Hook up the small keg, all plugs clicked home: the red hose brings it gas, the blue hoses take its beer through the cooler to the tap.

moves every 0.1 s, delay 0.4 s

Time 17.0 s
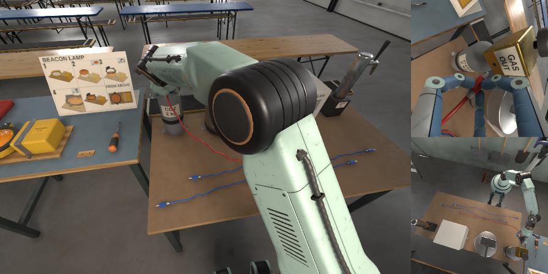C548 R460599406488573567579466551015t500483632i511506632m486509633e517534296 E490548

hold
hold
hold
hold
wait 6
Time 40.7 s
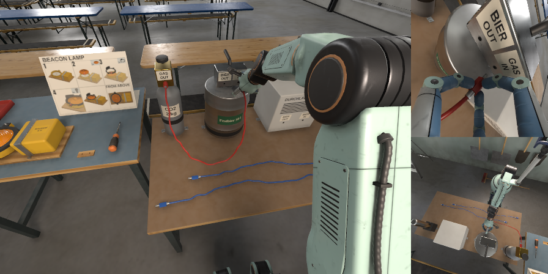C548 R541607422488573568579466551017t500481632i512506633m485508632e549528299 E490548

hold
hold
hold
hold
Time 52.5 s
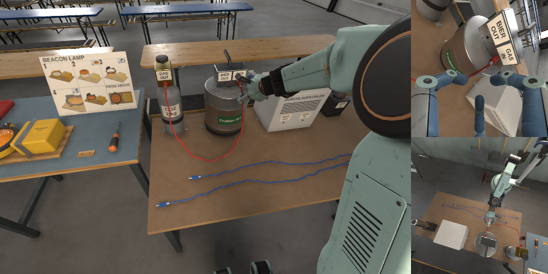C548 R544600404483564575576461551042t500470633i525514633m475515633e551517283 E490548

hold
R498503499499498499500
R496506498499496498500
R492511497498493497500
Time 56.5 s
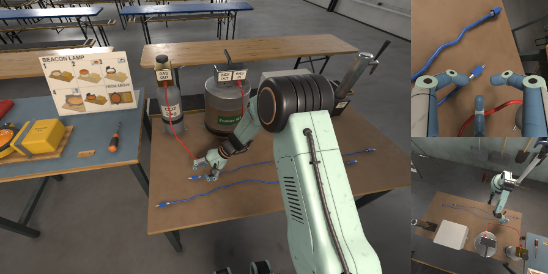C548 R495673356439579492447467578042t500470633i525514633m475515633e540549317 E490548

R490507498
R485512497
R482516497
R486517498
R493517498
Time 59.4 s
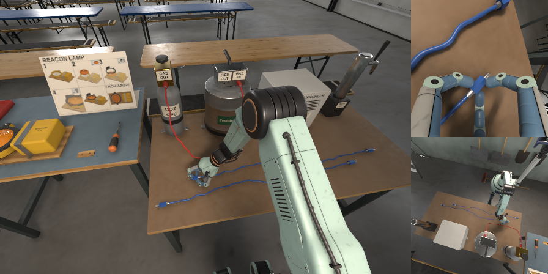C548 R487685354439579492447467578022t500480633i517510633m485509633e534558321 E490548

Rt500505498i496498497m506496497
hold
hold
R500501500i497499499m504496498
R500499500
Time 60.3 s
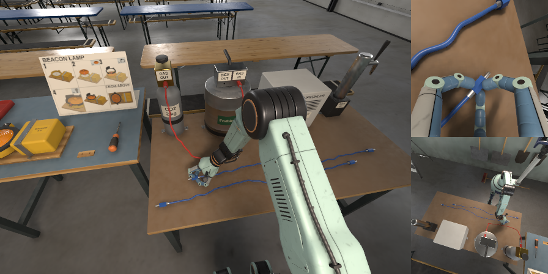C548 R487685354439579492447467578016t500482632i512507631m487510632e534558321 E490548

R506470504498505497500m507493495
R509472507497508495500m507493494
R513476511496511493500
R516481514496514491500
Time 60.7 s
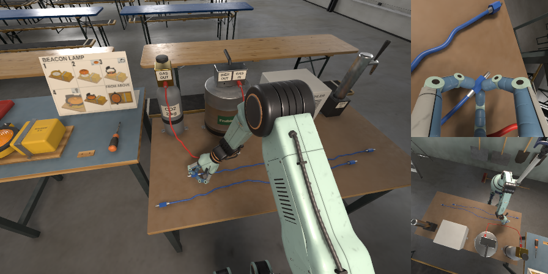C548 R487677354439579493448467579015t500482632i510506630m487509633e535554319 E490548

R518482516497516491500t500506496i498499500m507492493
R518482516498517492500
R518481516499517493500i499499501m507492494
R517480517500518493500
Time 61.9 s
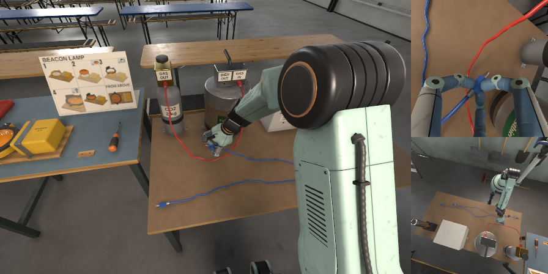C548 R507649373464592518501481598014t500482632i510506631m487509633e541531301 E490548

R515470516506518501500t500508495i498499500m509489491
R514468516507518502500t500509494i497498499m510489490
R513468515507518503500
R513467514508517504500i499499501m509489491
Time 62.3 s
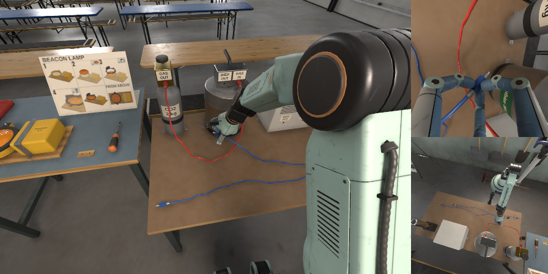C548 R515636381474590534530474592014t500482632i510506630m487509633e543525295 E490548

R513466513508516505500i499499500m510489490
R512465513508516506500i500500501
R510467514508515506500t500507495i502501502m507491492
R507471516508513506500t500506496m507491493
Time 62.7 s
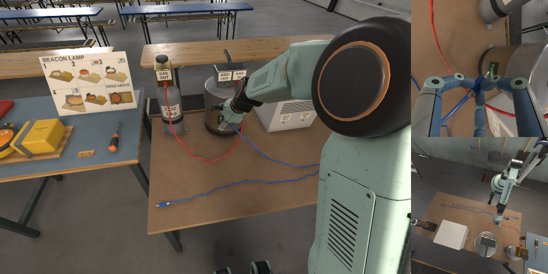C548 R521622389481585549554468577014t500482632i509505630m486509633e544521288 E490548

R504480520506510505500t500507495m508491492
R501489526504506503500
R497499531502503502500
R495506534
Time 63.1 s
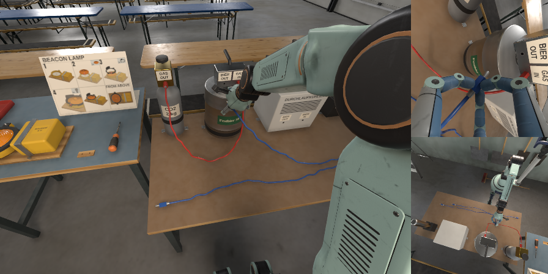C548 R526609394486578561571465561014t500482632i510505630m486509633e545517282 E490548

R494508533m508490492
R495507528t500508495i498499500m509489491
R497504519t500509494i497498499m510489490
R498502511t500508495i499499500m509489491
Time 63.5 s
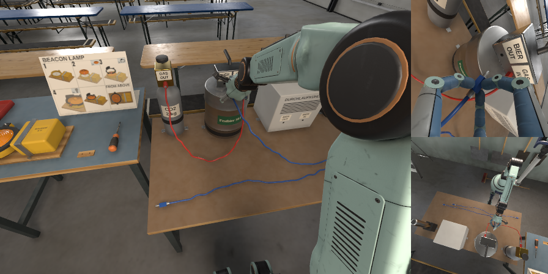C548 R526604407488574567579466551015t500482632i511506631m487509633e545519286 E490548

R499501505t500507496i500500501m508490492
Rm508491492
hold
R500500500
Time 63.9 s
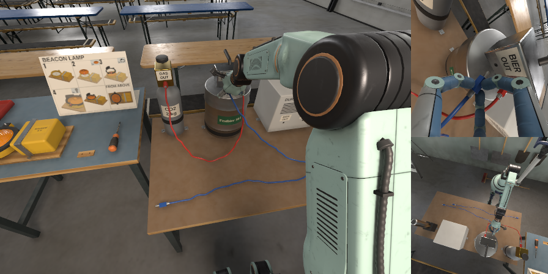C548 R524606417488574567579466551015t500482632i511506631m487509633e543526296 E490548

hold
hold
hold
hold
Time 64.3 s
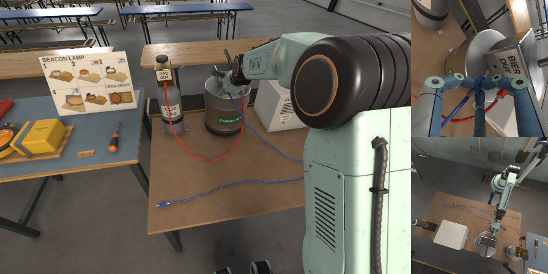C548 R524607418488573567579466551015t500482632i511506632m487509633e543527297 E490548

hold
hold
hold
hold
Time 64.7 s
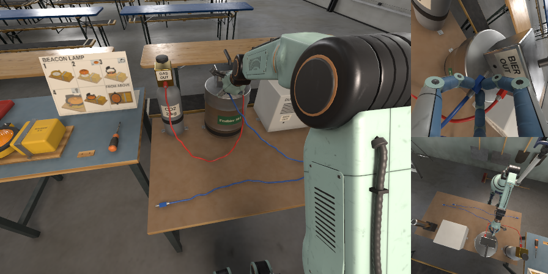C548 R524607418488573567579466551015t500482632i511506632m487509633e543527297 E490548

hold
hold
hold
hold
hold
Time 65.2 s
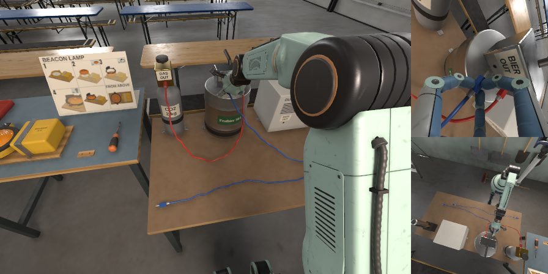C548 R524607418488573567579466551015t500482632i512506632m487509633e543527297 E490548

hold
hold
hold
hold
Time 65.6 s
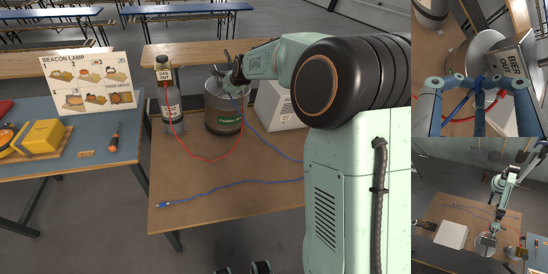C548 R524607418488573567579466551015t500482632i512506632m487509633e543527297 E490548

hold
hold
hold
hold
hold
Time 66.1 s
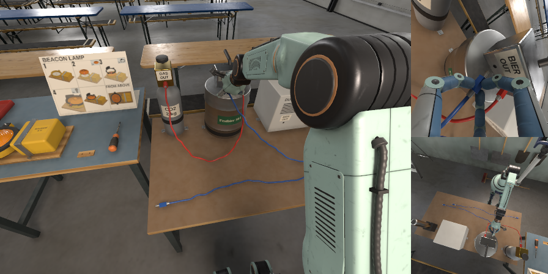C548 R524607418488573567579466551015t500482632i512506632m487509633e543527297 E490548

hold
hold
hold
hold
hold
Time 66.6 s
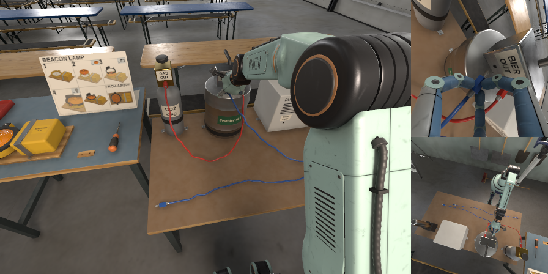C548 R524607418488573567579466551015t500482632i512506632m487509633e543527297 E490548

hold
R500500502500502500500
R500500505500503500500
R499501508499505499500
R499501510499506499500
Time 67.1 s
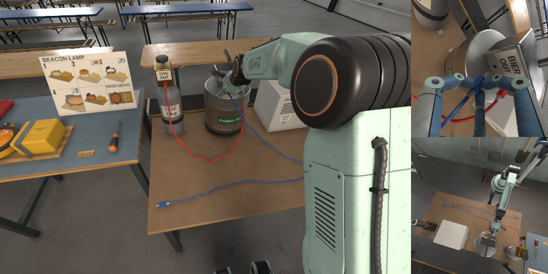C548 R524607418488573567579466551015t500482632i512506632m487509633e543527297 E490548

R499500510500506499500
R499500509500504500500
R499500507500502500500
R499500506
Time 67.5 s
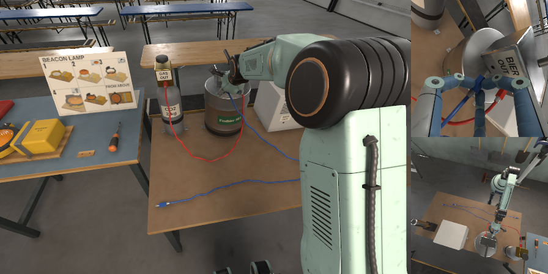C548 R524607420491574567581466548015t500482632i512506632m487509633e542529299 E490548

R499500504
R499499503
hold
R500500501
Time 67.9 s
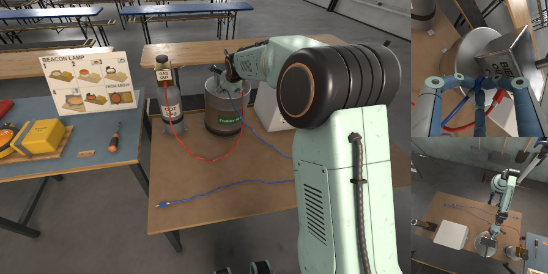C548 R524607424496574567584466543015t500482632i512506632m487509633e541532302 E490548

hold
hold
hold
hold
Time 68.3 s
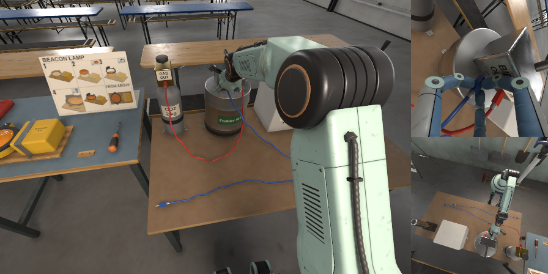C548 R524607426496574567584466543015t500482632i512506632m487509633e541533303 E490548

R499499501502500500500i498500499m508490492
R499498503504500501500t500508495i497499498m509489491
R499498505505500501500t500509494i496498497m510489490
R499498507506500501500t500508495i493496493m509490491
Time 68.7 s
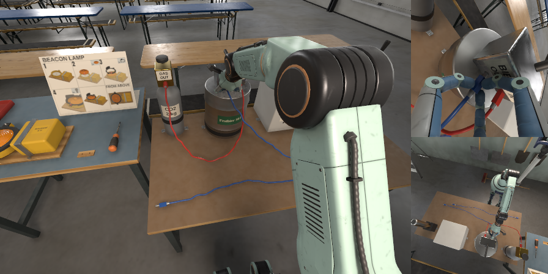C548 R524607426496574567584466543015t500482632i512506632m487509633e541533303 E490548

R499498507505500501500i496497496m509489491
R499499505503500501500i496498497m509490491
R499498503
R499498502502500500500i501500501
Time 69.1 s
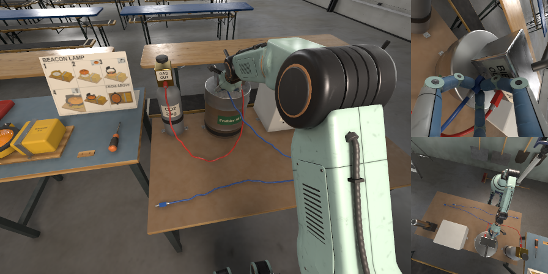C548 R523607427495571570584465541014t500482632i509506630m486509633e541532303 E490548

hold
hold
Ri499499499
hold
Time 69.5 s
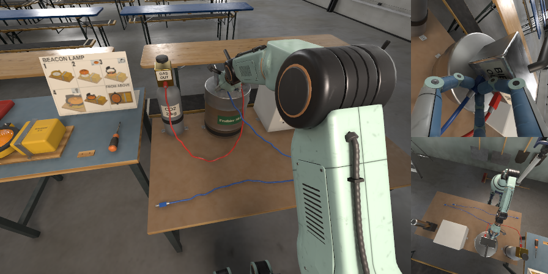C548 R523606428495568574584464540011t500482632i505503626m486508633e541532303 E490548

hold
R500500501t500504498i499500500m505495496
R500500499t500501500i501500501m501500500
R501502495t500498500i503501501m498501500
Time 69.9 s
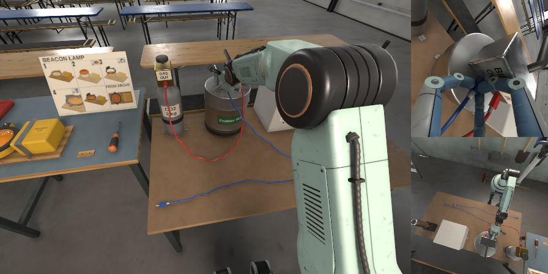C548 R523606428495567574584463539011t500482632i506503627m486508633e541532303 E490548

R501503491t500497500i503502501
R501503490
R500503492i501501500m498500500
R500502496t500501500i502501500
Ri504502501
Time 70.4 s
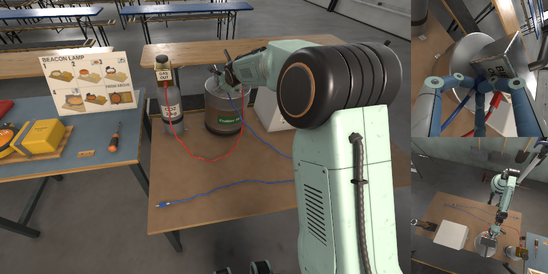C548 R523607427495566575584463539012t500481633i506503627m486509633e541531302 E490548

Ri506504503
Rt500501500i506504504
hold
hold
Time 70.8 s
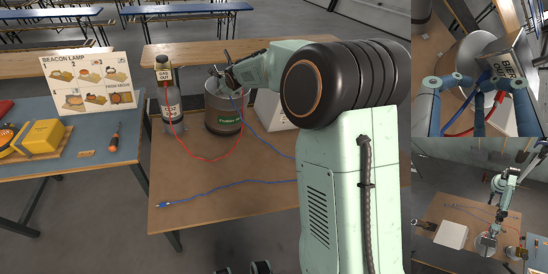C548 R523608424495566575584463539017t500479633i509505627m483510633e541530300 E490548

R500500501t500506500i497499502m505497500
hold
R500500502t500505500i496498501m505497500
Rt500505500i501500500m500500499
R500500503t500502498i497498498m504497497
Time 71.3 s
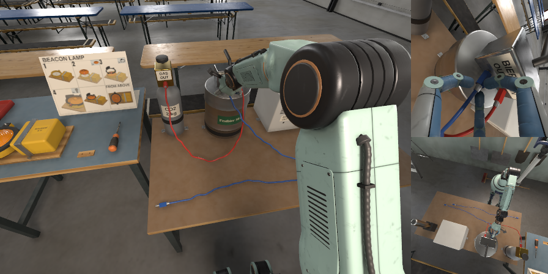C548 R523608424495566575584463539021t500481633i515508631m483510633e541530300 E490548

R500499504t500507494i490494493m511493492
R500498506t500511491i484491488m517489487
R499498507t500514490i484491488m519489485
R498499509i487493492
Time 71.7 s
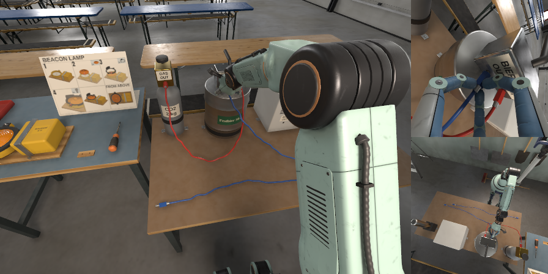C548 R523607424495566575584463539014t500486634i512507633m486508634e541530300 E490548

R498499511i491495496
R498498512i494496497
R498500512
hold
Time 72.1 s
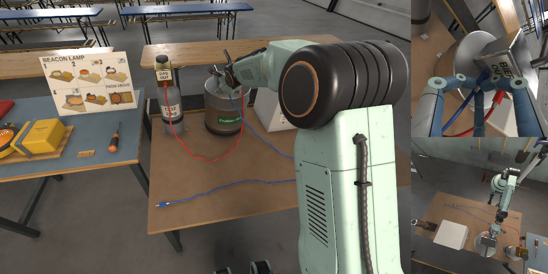C548 R523607425495567574584463539010t500485633i508504628m486507633e541531301 E490548

hold
R499500505
R500500501
R500501497
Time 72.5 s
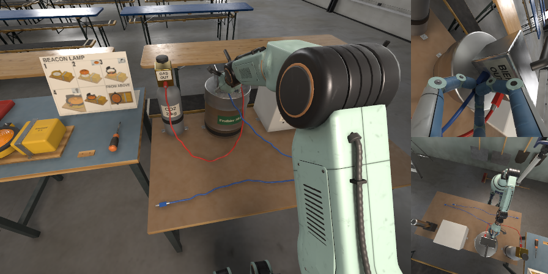C548 R523607427495567574584463539005t500485633i502501624m487507633e541532303 E490548

R501501495
Rt500513490i496498499m516490487
R501499497t500515489i494497498m517489486
Rt500516488i493496497m517488485
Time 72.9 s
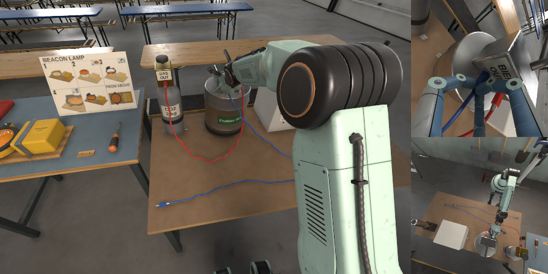C548 R523607426495567574584463539005t500485633i502501624m487507633e541531302 E490548

hold
R501499497t500516488m517488484
R501499496t500509492i499500501m510492489
R501499493t500496497i513508506m496500496
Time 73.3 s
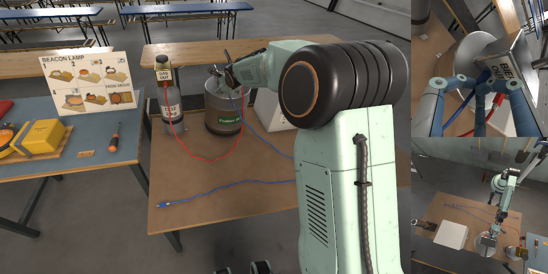C548 R523607425495567574584463539003t500486634i502501624m490508633e541530300 E490548

R503498487t500486498i522513508m486506499
R503496482t500482501i522513507m483507500
R504493477t500488502m487506502
R505490471t500496500m494503501
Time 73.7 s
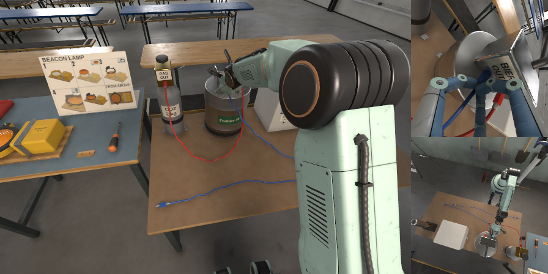C548 R523608424495567574584463539002t500487634i502501625m491508633e541530300 E490548

R506487464
R506487461
R505491467
R503495477
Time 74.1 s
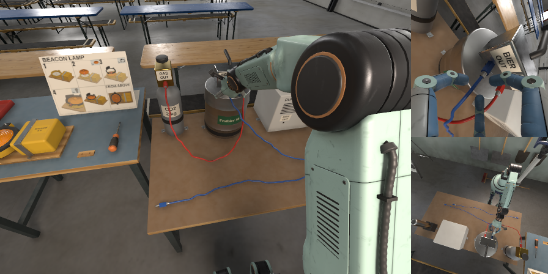C548 R525605416495566575584463539041t500471634i524514632m475514632e542525295 E490548

R501498488
R500500496
hold
hold
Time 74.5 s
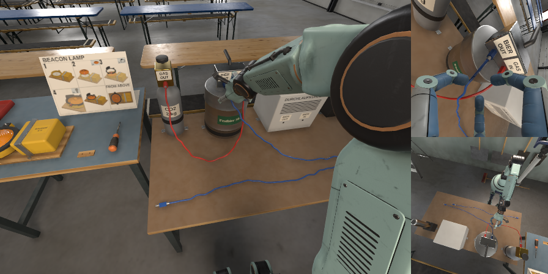C548 R527600401495566575584463539043t500471633i525515633m474515633e544517282 E490548

hold
B500498500
B500495500
B500492500
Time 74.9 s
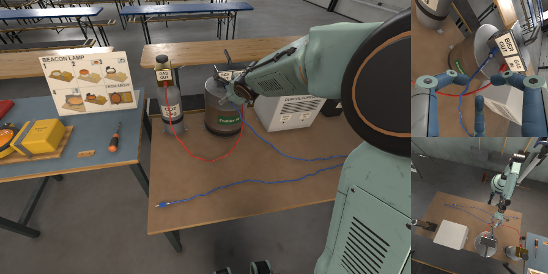C548 R528600399495566575584463539043t500471633i525515633m474515633e545516279 E490548

B500490500
B500487500
B500483500
B500480500
B500478500
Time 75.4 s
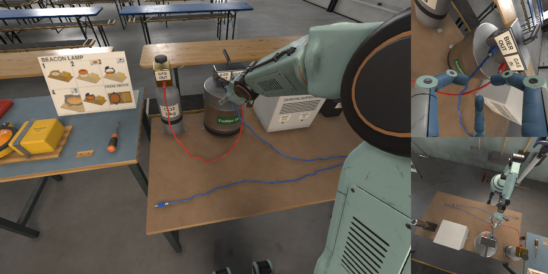C548 R528600399495566575584463539043t500471633i525515633m474515633e546516279 E490548

B500475499
B500473499
B500471500
B499469500
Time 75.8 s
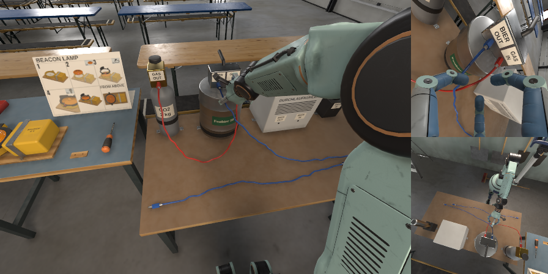C548 R528600399495566575584463539043t500471633i525515633m474515633e546516279 E490548

B499467500
B500465500
B500464500
B500462499
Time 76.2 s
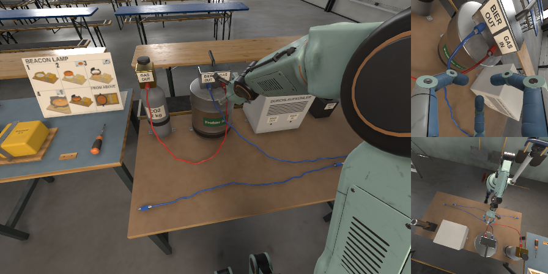C548 R528600399495566575584463539043t500471633i525515633m474515633e546516279 E490548

B500462499
B500461500
B500460500
B500460499
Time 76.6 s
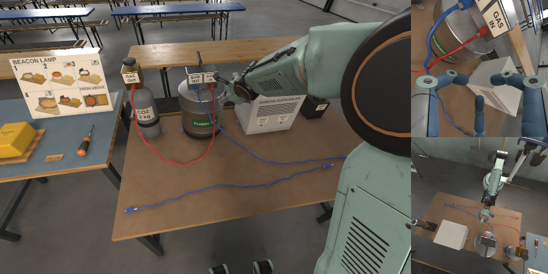C548 R528600399495566575584463539043t500471633i525515633m474515633e545516279 E490548

B500461499
B500461500
B500462500
B500462500
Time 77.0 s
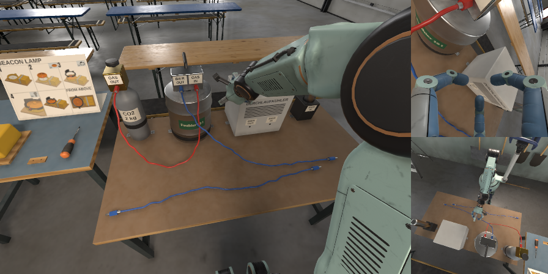C548 R528600399495566575584463539043t500471633i525515633m474515633e545516279 E490548

B500463500
B499465500
B499467499
B500468499
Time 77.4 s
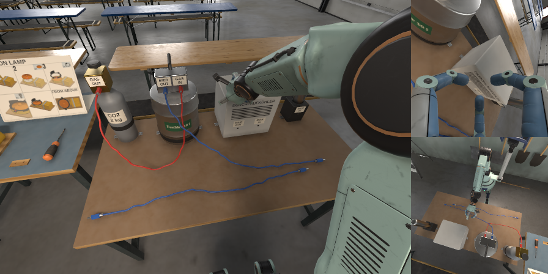C548 R528600399495566575584463539043t500471633i525515633m474515633e545516279 E490548

B500469500
B500471500
B500474500
B500477500
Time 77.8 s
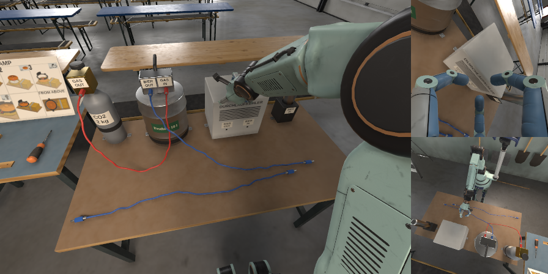C548 R528600399495566575584463539043t500471633i525515633m474515633e545516279 E490548

B500480500
B500483499
B500485499
B500488500
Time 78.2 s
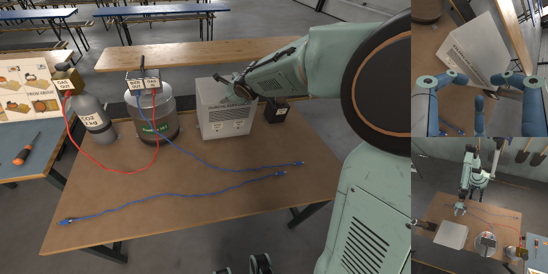C548 R528600399495566575584463539043t500471633i525515633m474515633e545516279 E490548

B500491500
B500494500
hold
hold
